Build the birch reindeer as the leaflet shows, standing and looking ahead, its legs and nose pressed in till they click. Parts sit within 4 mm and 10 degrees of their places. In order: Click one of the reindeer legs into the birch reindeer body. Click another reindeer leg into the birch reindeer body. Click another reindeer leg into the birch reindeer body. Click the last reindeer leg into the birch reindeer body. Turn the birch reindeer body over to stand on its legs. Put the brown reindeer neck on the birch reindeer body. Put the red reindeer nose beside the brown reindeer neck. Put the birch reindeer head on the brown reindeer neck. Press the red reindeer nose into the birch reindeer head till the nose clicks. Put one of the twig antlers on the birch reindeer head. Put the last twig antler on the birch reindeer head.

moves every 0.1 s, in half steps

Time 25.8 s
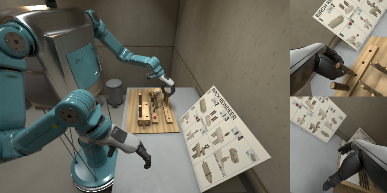C536 R488606310500600500597500477096t515488623i524605624m506606625e402593313 L539636441505600499405505532012t515467624i524440625m506440625e463595502

L488428489500518500500
L476420476501524502500
L464422462501526502500
L451436445500526500500
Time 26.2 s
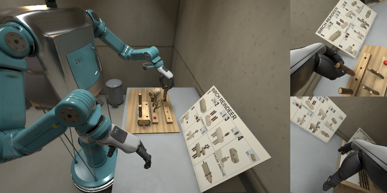C536 R488606311500600500597500477096t515488623i524605624m506606625e402593313 L533620435504600498412505548012t515467624i524440625m506440625e467591504

L440452436500526500500
L434472429501526502500
L432486428501528502500
L431500426498528501500
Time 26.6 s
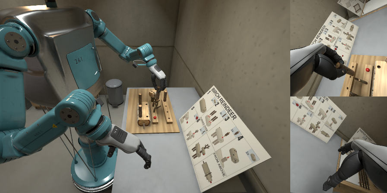C536 R488606311500600500597500477096t515488623i524605624m506606625e402593313 L519614420504600498423504564012t515467624i524440625m506440625e469591499

L432514430498526501500
L438528435500524500500
L446538443501524502500
L464544462501518502500
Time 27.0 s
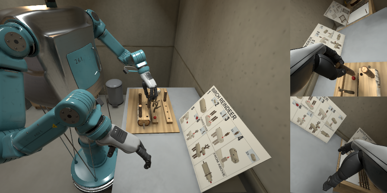C536 R488606310500600500597500477096t515488623i524605624m506606625e402593313 L507621407503600497436504576012t515467624i524440625m506440625e467595493

L482542482500512500500
L494526493
L498510499498502501500
hold
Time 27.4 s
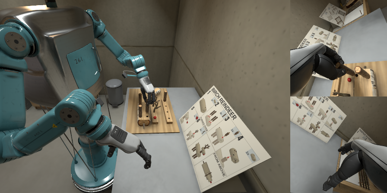C536 R488606311500600500597500477096t515488623i524605624m506606625e402593313 L505625405503600496439504579012t515467624i524440625m506440625e465597492

hold
hold
L500514500497500497500
L500528500496500495500
L498530501
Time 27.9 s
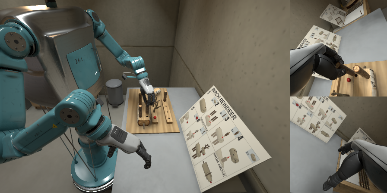C536 R488606310500600500597500477096t515488623i524605624m506606625e402593313 L505628405504600495439507579012t515467624i524440625m506440625e464598493

L501524502499500498500
L500518500
L500514500
L500514500t500487496i498507498e501500504
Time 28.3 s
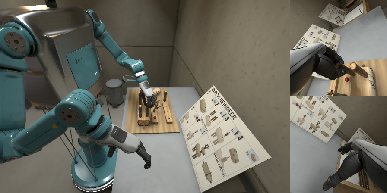C536 R488606311500600500597500477096t515488623i524605624m506606625e402593313 L505632405505600495439507579012t515467624i524440625m506440625e462599494

L500512500
L501508502
L500502500
hold
